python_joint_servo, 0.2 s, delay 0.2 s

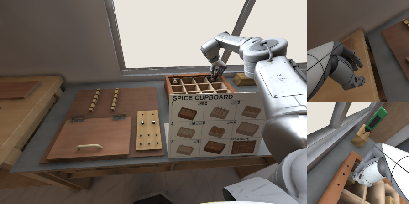R joints 81 55 -100 32 -101 79 -85, 731 -590 102, 0 0 -100, -13 -99 0, 0, tips 17 44 134, 18 54 135, 7 47 71, -11 45 62. L joints 12 79 3 117 65 -77 34, 567 531 222, 0 0 -100, -100 -8 0, 24, tips 15 -30 134, 26 -70 135, 6 -70 136, -11 -44 71. Torso joints 685. Base. Head -13 46. Camera 132 -17 584, 68 -16 -72, -23 -97 0
right.servo_j([1.418, 0.954, -1.746, 0.558, -1.759, 1.384, -1.480])
right.gripper.move(0.000)
right.move_thumb(0.017, 0.044, 0.134)
right.move_index(0.018, 0.054, 0.135)
right.move_middle(0.007, 0.047, 0.071)
right.move_ring(-0.011, 0.045, 0.062)
left.servo_j([0.202, 1.375, 0.049, 2.034, 1.143, -1.337, 0.598])
left.gripper.move(0.024)
left.move_thumb(0.015, -0.030, 0.134)
left.move_index(0.026, -0.070, 0.135)
left.move_middle(0.006, -0.070, 0.136)
left.move_ring(-0.011, -0.044, 0.071)
torso.move(0.685)
base.move(0.000, 0.000, 0.000)
head.move(-0.228, 0.802)

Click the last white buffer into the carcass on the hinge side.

right.servo_j([1.427, 0.965, -1.749, 0.579, -1.761, 1.392, -1.472])
right.move_thumb(0.018, 0.057, 0.130)
right.move_index(0.021, 0.041, 0.130)
right.move_middle(0.007, 0.047, 0.069)
right.move_ring(-0.011, 0.045, 0.061)
left.servo_j([0.195, 1.376, 0.057, 2.037, 1.145, -1.336, 0.598])
